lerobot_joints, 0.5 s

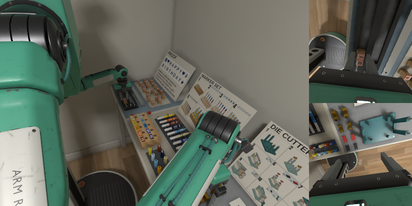R joints -3 60 -6 122 60 -98 31, 405 -424 267, 0 0 -100, 0 -100 0, 110. L joints -16 6 18 107 10 -93 77, 336 398 39, 0 0 -100, 100 5 0, 29. Torso joints 880. Base. Camera 187 -626 740, 28 76 -59, 94 -34 1
{"right_j1.pos": -3.4, "right_j2.pos": 60.3, "right_j3.pos": -5.6, "right_j4.pos": 122.3, "right_j5.pos": 60.1, "right_j6.pos": -98.1, "right_j7.pos": 30.7, "right_grip.pos": 100, "left_j1.pos": -16.2, "left_j2.pos": 5.7, "left_j3.pos": 18.3, "left_j4.pos": 107.0, "left_j5.pos": 10.5, "left_j6.pos": -92.8, "left_j7.pos": 77.1, "left_grip.pos": 26, "t1.pos": 879.6, "forward.pos": 0.0, "left.pos": 0.0, "turn_left.pos": 0.0}

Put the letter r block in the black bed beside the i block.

{"right_j1.pos": -3.3, "right_j2.pos": 60.3, "right_j3.pos": -5.8, "right_j4.pos": 122.2, "right_j5.pos": 60.0, "right_j6.pos": -98.1, "right_j7.pos": 30.6, "right_grip.pos": 100, "left_j1.pos": -7.2, "left_j2.pos": 6.7, "left_j3.pos": 14.7, "left_j4.pos": 103.9, "left_j5.pos": 8.4, "left_j6.pos": -98.1, "left_j7.pos": 78.5, "left_grip.pos": 29, "t1.pos": 880.3, "forward.pos": 0.0, "left.pos": 0.0, "turn_left.pos": 0.0}
